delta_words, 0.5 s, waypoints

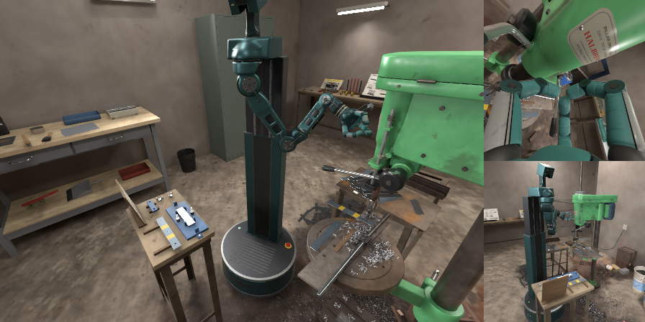R 475 330 808, 13 22 -97, -86 -46 -22, 10, tips 0 -16 132, 11 6 130, -11 6 130. Base. Camera 1503, -2 47 88, 100 4 0

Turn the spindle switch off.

R right 126 up 99 away 3 ccw 11 tipleft 2 open 16t500494505i508505506m492505506 B500500500
